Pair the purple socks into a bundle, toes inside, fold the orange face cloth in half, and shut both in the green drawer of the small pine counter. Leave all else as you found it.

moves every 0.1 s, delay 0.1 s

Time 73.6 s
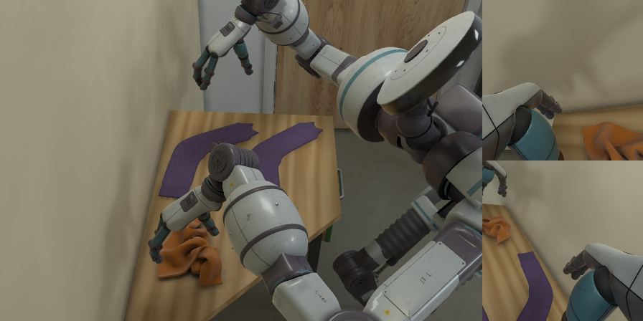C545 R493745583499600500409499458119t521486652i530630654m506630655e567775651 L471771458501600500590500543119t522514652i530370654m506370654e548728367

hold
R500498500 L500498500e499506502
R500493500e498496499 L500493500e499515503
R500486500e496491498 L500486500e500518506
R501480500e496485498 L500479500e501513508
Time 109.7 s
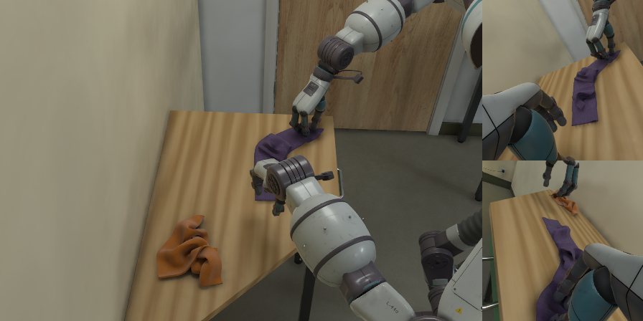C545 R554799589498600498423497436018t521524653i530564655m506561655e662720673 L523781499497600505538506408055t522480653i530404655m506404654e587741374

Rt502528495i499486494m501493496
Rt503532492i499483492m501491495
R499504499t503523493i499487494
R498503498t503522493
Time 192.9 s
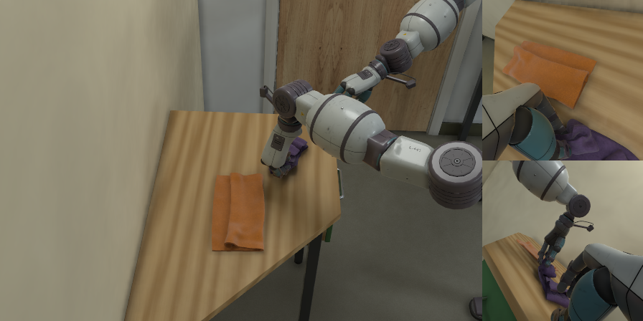C545 R577784587453585474428447455030t522533653i530583655m506584655e703719685 L534793544527587542548450572002t520457654i525433655m506436654e618722464

R486496507502495497500
R487496506502495497500
R487496507502496496500
R487496507501496496500
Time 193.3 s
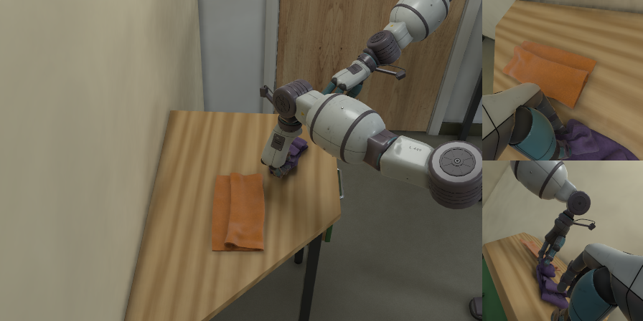C545 R571782590459587473430451448030t522533653i530583655m506584655e695708684 L534793544527587542548450572002t520457654i525433655m506436654e618722464

R487495507501495497500
R488496507502495497500
R487495507502496497500
R487495507502496497500
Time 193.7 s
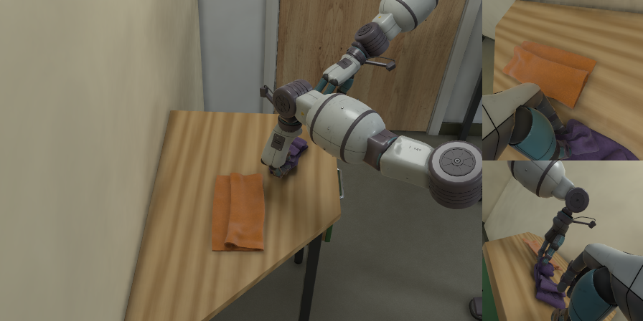C545 R566780593465589472431455443030t522533653i530583655m506584655e686695682 L534793545527587542548450572002t520457654i525433655m506436654e618722464

R490497506502496497500
R495498503501498498500
hold
hold
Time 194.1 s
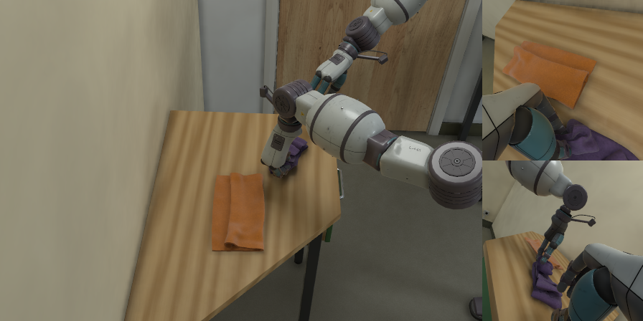C545 R563779595469591472432458440030t522533653i530583655m506584655e679685679 L534793544527587542548450572002t520457654i525433655m506436654e618722464

hold
hold
hold
R499501499
hold
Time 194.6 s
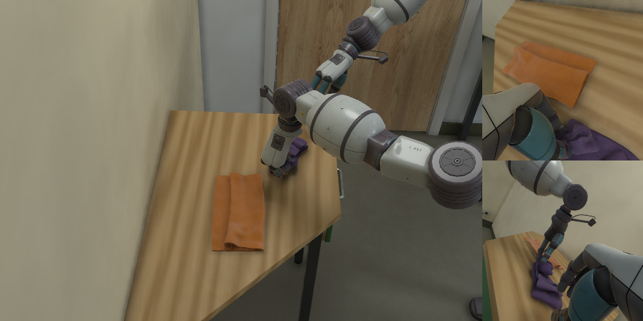C545 R563779595469591472432458440030t522533653i530583655m506584655e679685679 L534793544527587542548450572002t520457654i525433655m506436654e618722464

hold
hold
R488506490502503498500 L500500498504500497500
R476513480503507496500 L499501496508500494500
R469517473504508495500 L497503494510500493500
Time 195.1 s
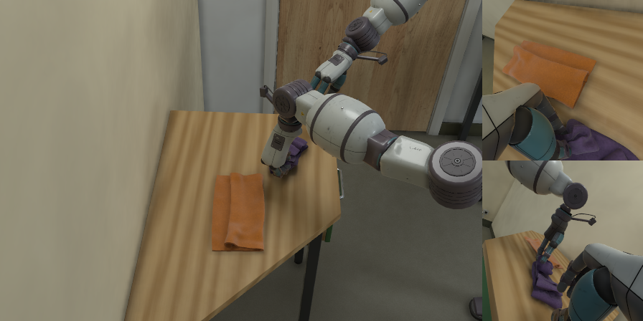C545 R562780594469591473431459440030t522533653i530583655m506583655e677685677 L534792545528586543547448571002t520457654i525433655m506436654e618722464

R468517474504508496500 L497503495510500494500
R472516476504507496500 L499501497507500496500
R477516479503506497500
R483515484502504499500e480510482
